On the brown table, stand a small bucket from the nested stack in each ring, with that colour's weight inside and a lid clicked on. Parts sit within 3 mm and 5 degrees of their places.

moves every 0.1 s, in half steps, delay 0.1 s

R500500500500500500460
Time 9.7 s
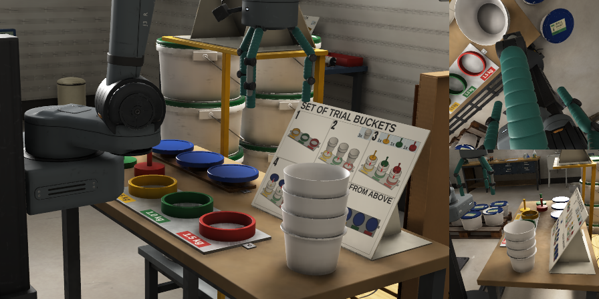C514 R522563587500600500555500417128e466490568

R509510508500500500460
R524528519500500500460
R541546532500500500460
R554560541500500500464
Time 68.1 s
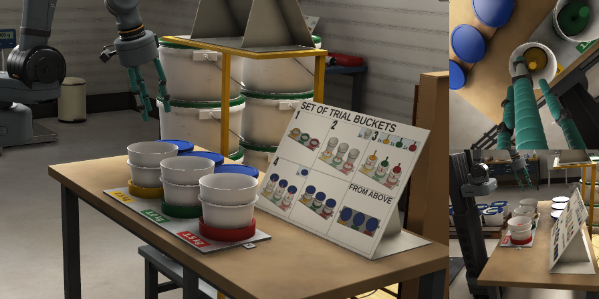C514 R457595724523595519545507411057e403490678

B500539500
B500547500
B499555500
B499561500
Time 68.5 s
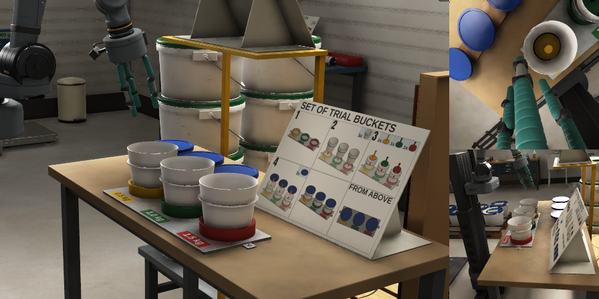C514 R447595739523595519545507411057e394490691

B500564500
B500565500
B500565500
B500563500
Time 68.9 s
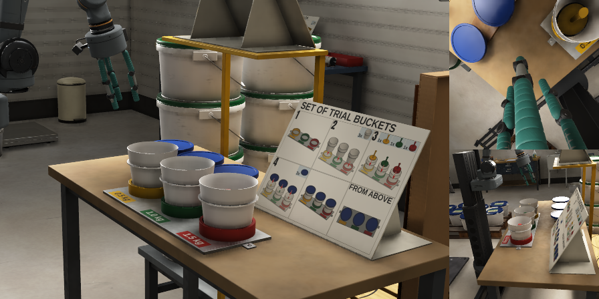C514 R431595762523595519545506411057e379490714

B500560500
B500554500
R501500499 B500546500
B500536500
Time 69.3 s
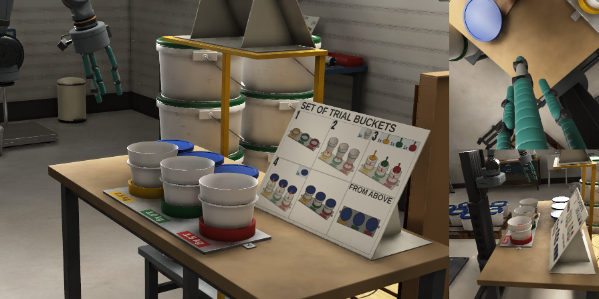C514 R417595783523595518545506411057e364490736

B500525500
B500515500
hold
hold
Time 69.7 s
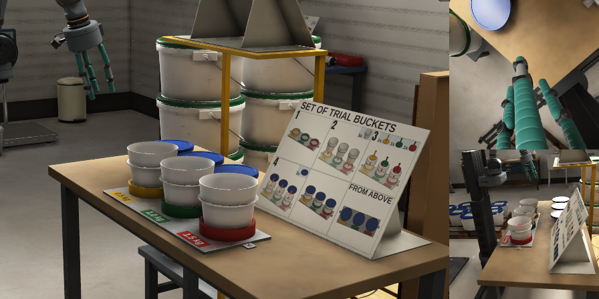C514 R412595791523595518545506411057e357490746

hold
hold
hold
hold
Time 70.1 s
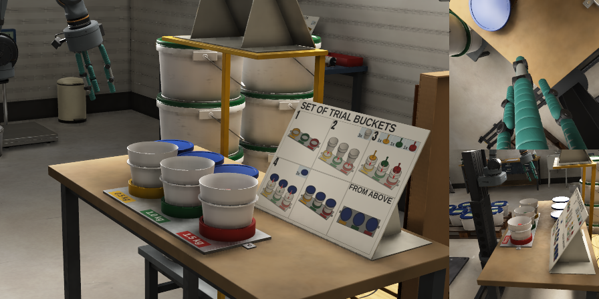C514 R412595791523595519545506411057e357490746

hold
hold
R503502500
R511504499500500497500
